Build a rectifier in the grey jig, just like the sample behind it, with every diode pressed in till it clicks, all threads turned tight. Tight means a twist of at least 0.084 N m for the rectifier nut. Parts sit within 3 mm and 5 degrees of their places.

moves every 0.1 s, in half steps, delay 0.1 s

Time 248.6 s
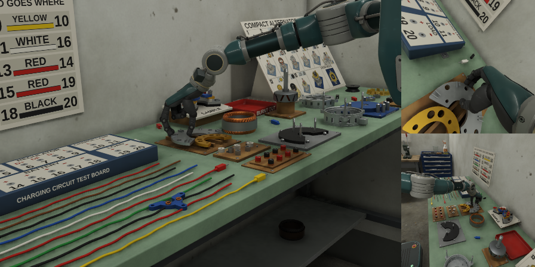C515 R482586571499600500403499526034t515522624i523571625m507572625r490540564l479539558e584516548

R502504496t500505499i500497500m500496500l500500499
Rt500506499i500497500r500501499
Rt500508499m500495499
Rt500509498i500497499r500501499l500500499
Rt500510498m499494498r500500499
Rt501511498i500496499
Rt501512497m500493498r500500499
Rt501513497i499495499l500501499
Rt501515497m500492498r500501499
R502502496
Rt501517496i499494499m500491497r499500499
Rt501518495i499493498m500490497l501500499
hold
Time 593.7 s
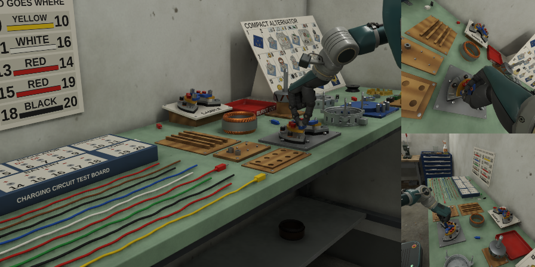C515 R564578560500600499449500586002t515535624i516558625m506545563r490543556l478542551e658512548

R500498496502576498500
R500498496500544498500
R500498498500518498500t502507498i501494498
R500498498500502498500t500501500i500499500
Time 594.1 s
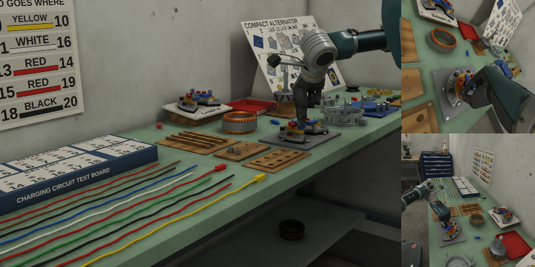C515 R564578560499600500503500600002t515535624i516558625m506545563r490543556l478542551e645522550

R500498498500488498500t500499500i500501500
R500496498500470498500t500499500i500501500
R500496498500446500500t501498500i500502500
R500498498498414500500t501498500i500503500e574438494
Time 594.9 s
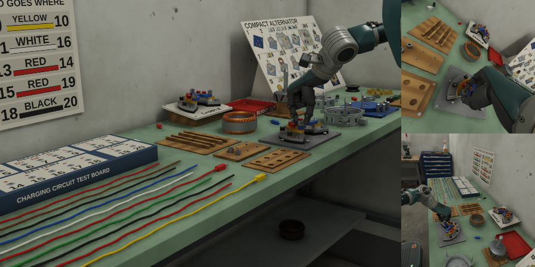C515 R564578560501600500426500567008t515530624i516562625m506545563r490543556l478542551e663507547

R500498498498428502500m500499504r500499503l501498505
R500498498498434502500m500499506r500499506l501497504
R500498500500436502500t500499500m500501504l501499505
R500498498500436502500m500501504
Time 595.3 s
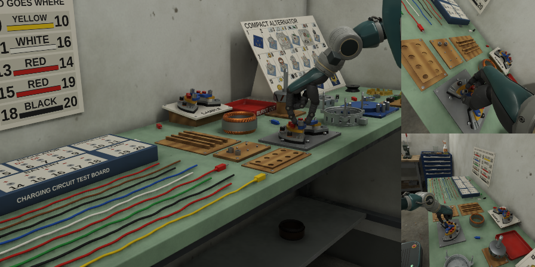C515 R564578560501600500402501520009t515530624i515564626m507544569r490541561l478539556e665503547

R500498496500434500500m500500502r500500502l500501503
R498498496500434500500m500500502r500500502l501500502e477508511
R498498496500430500500m500500502
R500498496500414500500
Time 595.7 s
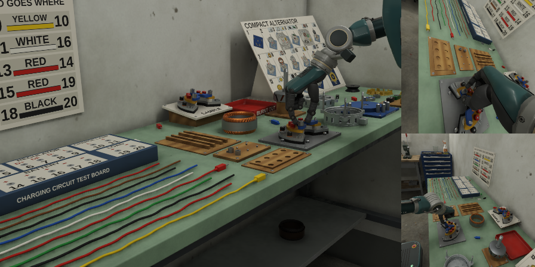C515 R564578560501600500404501473010t515529624i515564626m507544572r490541565l479539559e660505549

R500498494498396500500m500500502r500499501
R498498494498386502500e413532524
R498500496498382500500m500499501
R500500496500392500500
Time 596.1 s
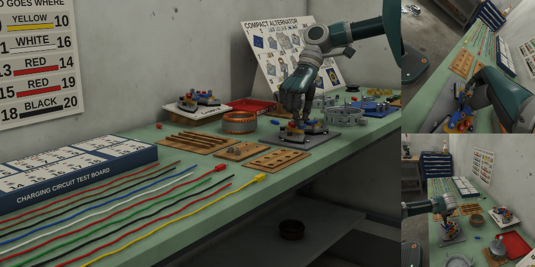C515 R564578560500600500440500420010t515529624i515564626m507544574r490540566l479539560e648510552

R502502496500410498500t500502500i500497500
R504502498502442498500t500505500i500495500
R504502498502472498500i500495500
R502500498500490500500t500504500i501494500
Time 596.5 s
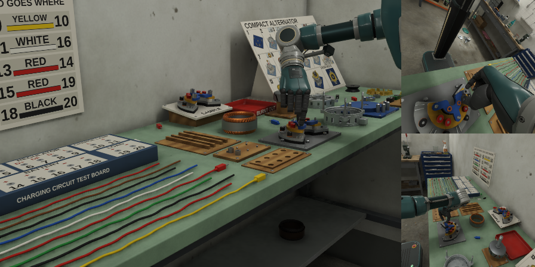C515 R563578560500600500501500400005t515532624i515561626m507543574r490540566l479539560e632514555

Rt500504500i501494500
Rt500502500i500497499
Rt501506498i501493497m500500498r500500499l500500498
R500500498502504498500t501510496i502489495m500500497r500500497l500500497e498494502
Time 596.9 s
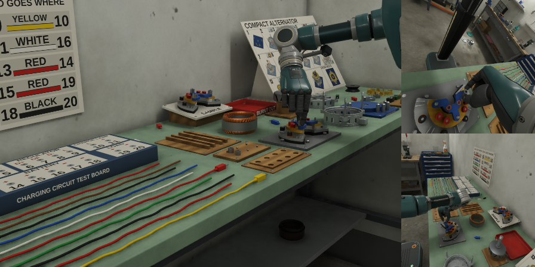C515 R564578560500600499504499400002t515534625i516559626m507543574r490540566l479539560e632514555

R500500498502522498500t501510496i502488496m500500497l501500497e516494499
R500500498502548500500t501511497i502488496m500500497r500500497l501501497
R502500496500580502500m500500497r500500497
R502500498502606500500m500500497l500500498e591480485
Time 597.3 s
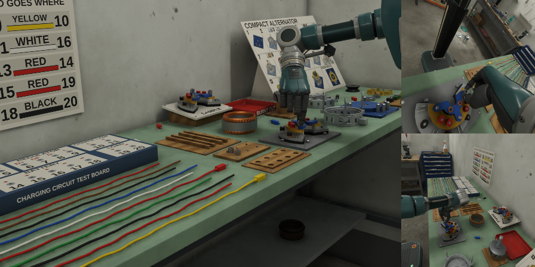C515 R563578560501600500480501402001t515535624i516558625m507544570r490540562l479540556e640513554

R502500498502620500500m500500497r500500497l500500498
R502500498500620500500
R502500498500604502500m500500497r500501497l500501498
R500500498502584502500
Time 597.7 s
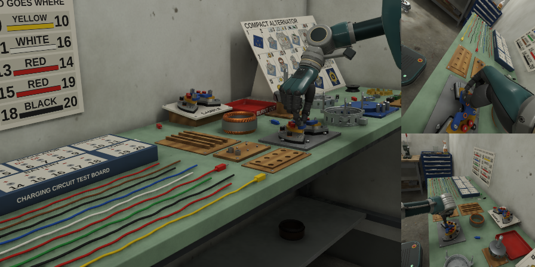C515 R564578560501600500413501450001t514535624i516558625m507544567r490540559l479540554e658507550

R500500498502574500500t503511496m500500497r500501498l500501498
R500500498500570500500
R502500496500566500500
R502500496500564500500t502511497m500501499r500501499l500501499
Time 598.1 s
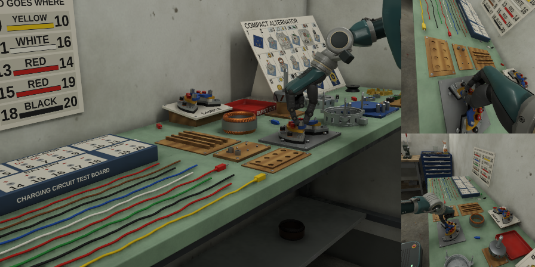C515 R564578560501600500400501502001t515535624i516558625m507544564r490541557l478541552e664504547

R500500496502564500500
R500500496502568500500
R500500496502574500500r499502499
R500500498500580500500
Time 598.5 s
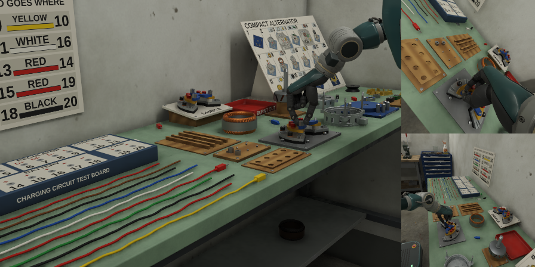C515 R564578560501600500412501548001t515535624i516558625m507545563r490542556l478542551e664506547

R500500498500592500500
R500500496502606500500
R500500496502608498500
R500500496502596498500
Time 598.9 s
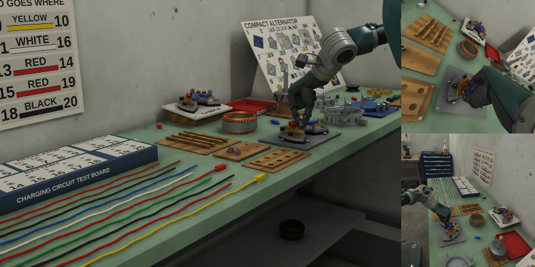C515 R564578560499600500463500593001t515535624i516558625m507545563r490543556l478542551e652517549

R500498496502566498500
R500498496500534498500i502490497
Rt502505499i501495499
R500500498500498498500t500499500i499500500
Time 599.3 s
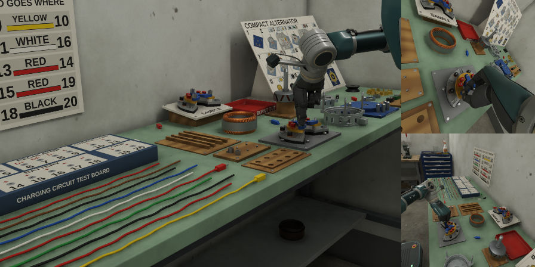C515 R564578560500600500503500600002t515535624i516558626m507545563r490543556l478542551e645523550

R500500498500482498500i499501500
R500498498500466500500t500498500i500501500
R502498496500436500500t500498500i500502500
R502498498500404500500t500497500i500503500
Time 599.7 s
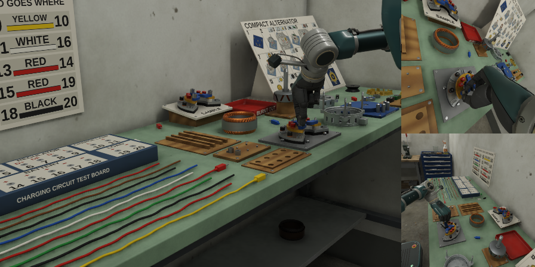C515 R563578560500600500490500600004t515533624i516560626m507545563r490543556l478542551e647521550

R502496496498392500500t500497500i499503500
R500494496498400502500i499503500m500500501r500499501l500500501
R498496498498408502500m500498503r500498504l500499503
R498498498500418502500m500499505l501498503e524460495
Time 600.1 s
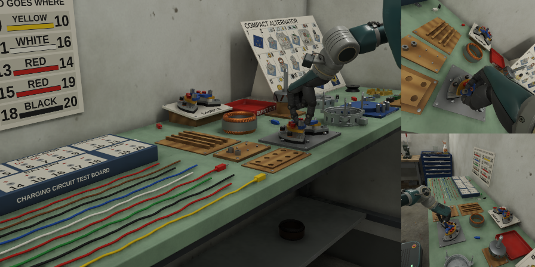C515 R564578560501600500423501563010t514529624i515563626m507545564r490543556l478542551e663507547

R500496498500430502500r500499503l501498505
R500496498498436502500m499500503r500500502l500500503
R500498498498436502500m499500502r500500502l500500503
R500498500500436502500m500500502r500500502
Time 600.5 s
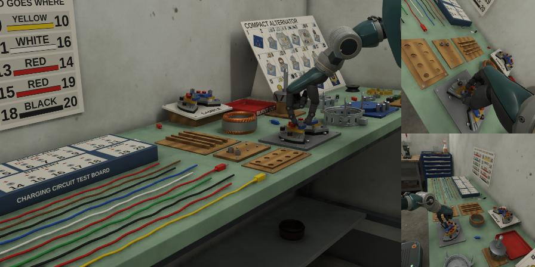C515 R564578560501600500401501516010t514529624i515564626m506543568r490541561l478540556e664503547

R498500498500434500500m500500502r500500502l501500502
R498498496500434500500m500500502r500500502
R498498494500426502500m500500502r500500502
R500498494500408500500m500500502r500500502l500500501
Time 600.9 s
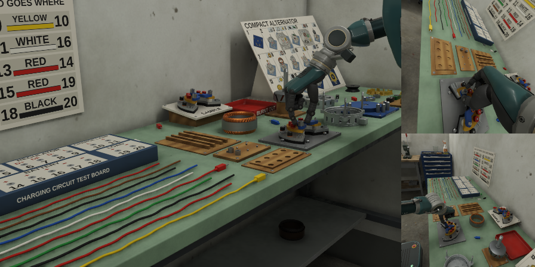C515 R564578560501600500403501475010t514529624i515564626m506543570r490541563l478540558e661505548

R500498494498392500500m500500502r500500502l500499501
R498500496498384500500m500500502
R500502496500384500500m500500502r500499501e401526521
R500500496500396500500
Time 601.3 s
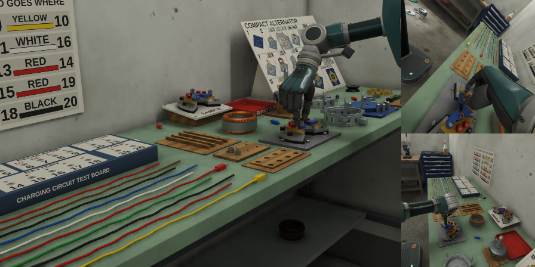C515 R563578560500600500454500411009t514529624i515564626m507543573r490541565l478539559e642514553

R502498498500418498500t501504500i501494500r500499501
R504502498500452498500t501505500i501493500
R502502498502480498500t500505500i501492500
R502500498502494500500t500505500i501492499
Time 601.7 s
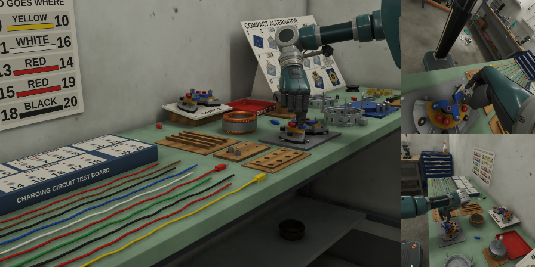C515 R563578560500600499501499400004t515532624i516560626m507543574r490540566l478539559e632515555

Rt500502499i501495498l501500500
Rt501506498i502491497m500500499r500500499l501500499
R500500498t501510496i502488495m500500497r500500497l501500497
Rt501512496i502487495
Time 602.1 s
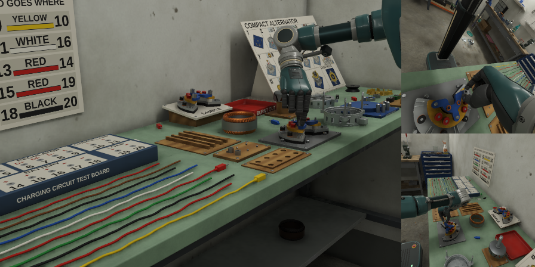C515 R563578560500600500504500400002t515533624i516558626m507543574r490540566l479539559e632515555

Rm500500497r500500497
R502498498500518500500t501511497m500500497r500500497l501501498
R502498498500542500500m500500497l501501498
R502498498502574500500m500500497r500500497l500501498e560486495
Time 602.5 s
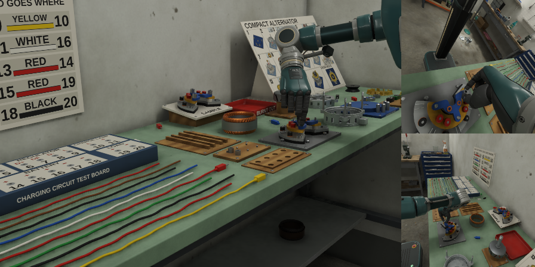C515 R563579560500600500489500401001t514534624i516557626m507543569r490540561l479540555e635515554

R502498498502602500500
R502500498500618500500t503511497m500500497r500501497l500500498
R502500498500622500500
R502498498500608500500m500500497r500501498l500501498
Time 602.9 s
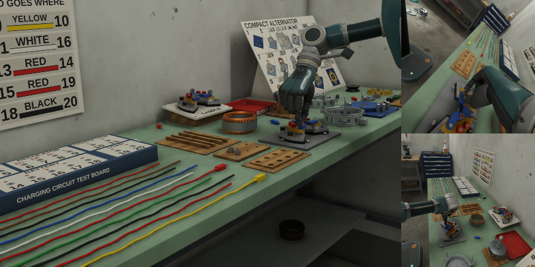C515 R564579560501600500421501438001t514534624i516557626m507543566r490540558l479540553e654510551

R502498496502588502500
R500500498502576500500m500501498r500501498
R502500496502570500500
R502500496500568500500
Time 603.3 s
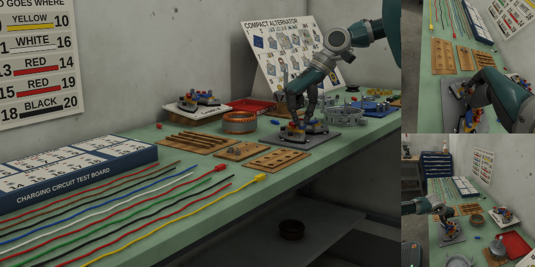C515 R564579560501600500400501493002t515534624i516557626m507544563r490541556l478541552e663505547

R500500496500564502500m500501499r500502499l500500499
R500500494502564500500
R500498494502566500500
R500500494500572500500
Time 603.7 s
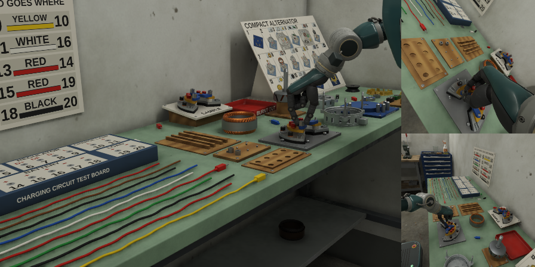C515 R564579560501600500406501534002t514534624i516557626m507545563r490543556l478541551e665504546

R500498496502578500500
R500498496502588500500
R500500496502604500500e441552515
R498498496502608498500
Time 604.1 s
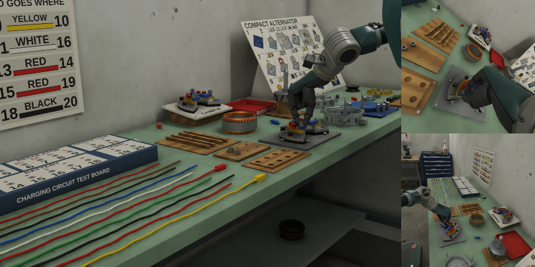C515 R564579560500600500451500587002t515534624i516557626m507545563r490543556l478541551e658513548

R498498496502598498500
R500498496502574498500t504511496
R502498496500540498500
R502498496500514498500t502506498i501494498
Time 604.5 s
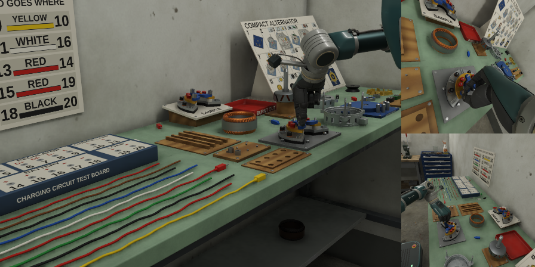C515 R564579560500600500502500600002t515534624i516557626m507545563r490543556l478541551e645522550

R500498496500500498500t499501500i500499500
R500498496500488498500t499499500i500501500
R500496496500470500500t499498500i500501500
R502496496500442500500t500498500i500502499
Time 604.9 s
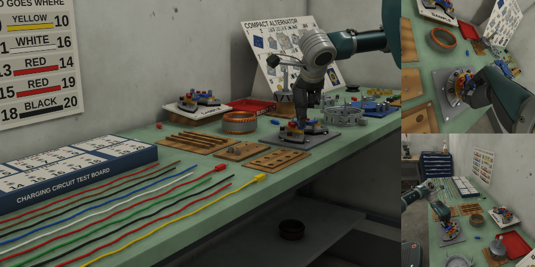C515 R564578560500600500493500600005t515532624i516559626m507545563r490543556l478541551e647521550

R502498498498410500500t500497500i500502499
R500498498498394500500i499505499m500500502r500499502l500499501
R500496498500396502500i499505500m500499507r500498506l501498505e562430489
R500496496500404502500i499503500m500499505r500498504l501499504
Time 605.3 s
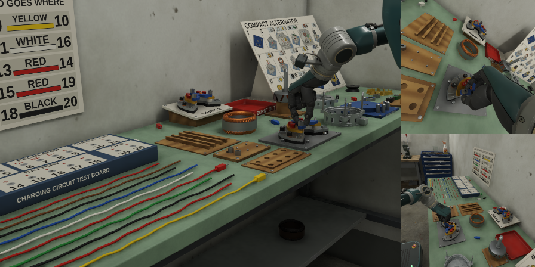C515 R564578560501600500430501572010t515530624i516564625m507545565r490542558l478540552e661509548

R500496498498416502500m499499507r500497504l501498504
R500498498498428502500i500499500m499499505r500498504l500499504
R500498500500436502500m500500505
R500498498500438502500l500501503
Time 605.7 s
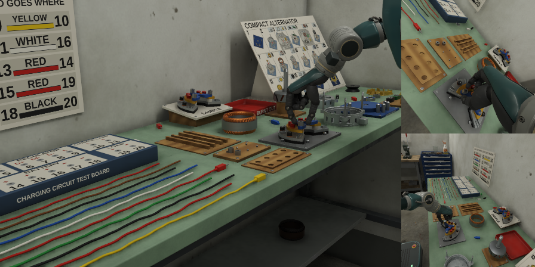C515 R564578560501600500403501524010t515530624i515565625m506543572r490539563l478538558e665503547

R500498498500436500500r500500502l501500501
R498498496500434500500m500500501l501500501
R498498496500434502500r500501501
R500498496498428502500r500501501
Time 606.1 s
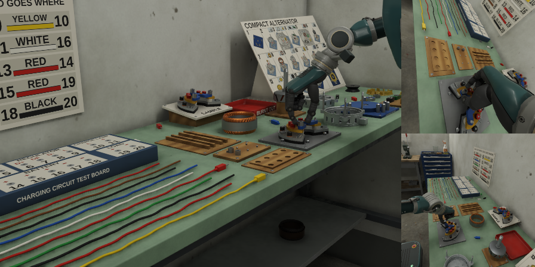C515 R564578560501600501401501484010t515529624i515564625m507544574r491539565l479539559e663504548

R500498496498412500500
R498498494500396500500e427530524
R498500494500384500500
R500500496500382500500
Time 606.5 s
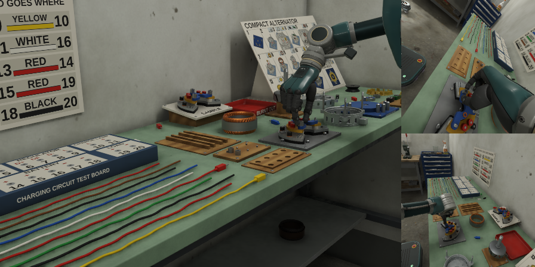C515 R564578560500600500433500426010t515529624i515564625m507544574r491540566l479539559e653509551

R500500496500394500500
R502500498500412498500t500502500i500498500
R502502498500444498500t500504500i500496500e448502507
R502502498502474498500t500504500
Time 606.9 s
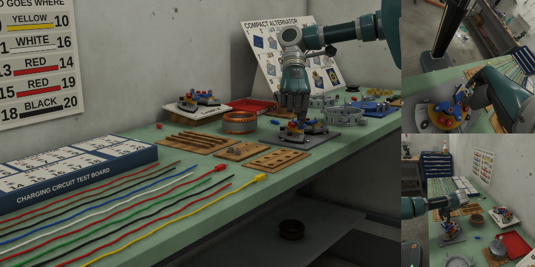C515 R563578560500600499498499400008t515530624i516563625m507544574r491540566l479539559e635515555

Rt500504500i500496500
R502500496t500504500i500496500
R500498496500500500500t500504500i500496500
Rt500502499i500498499
R500500498500504500500t501506498i501494498m500500498r499500499l500501499
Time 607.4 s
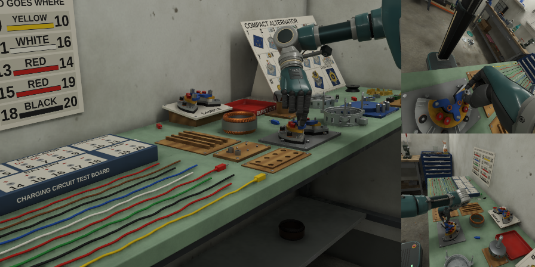C515 R564578560500600500504500400002t515534625i516559626m507544574r491540566l479539559e632514555

R498500498500526500500t501511496i501490496m500500497r500500497l500500497
R498498496502552500500i502490496m500500497
R500498496502584500500t501511497i502489497m500500497r500500497l501500497
R500500498502608500500i502490497m500500497r500500497l501501497
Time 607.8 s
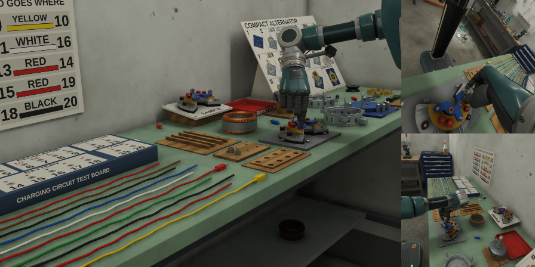C515 R563579560501600500478501403001t515535624i516558625m507544571r491540563l479539557e640513554

R500498498500618500500m500500497e597470479
R500498498502618502500m500500497r500500497l500500498
R500500498502602502500m500500497r500500497l500500498
R500500498500582502500
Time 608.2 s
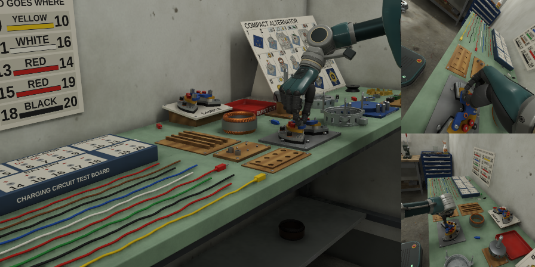C515 R563579560501600500412501452001t514535624i517558625m507544567r491540560l479540554e658507549

R500500500500572500500m500500497r499501498l500501498
R500500498502570500500
R502500498502566500500
R502500496500564500500t502511496m500501498r500501499l500501499
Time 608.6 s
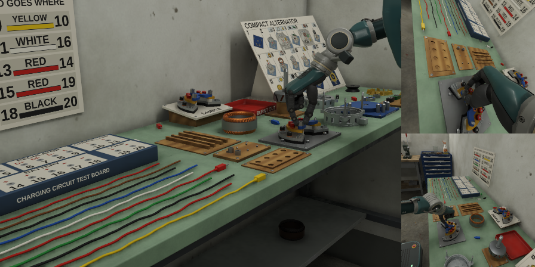C515 R563579560501600500400501503001t515535624i517558625m507544564r490541557l479541552e664504547

R500500496500564500500
R500500496500570500500e500520496
R500498498502576500500r500502499
R500498498502580500500
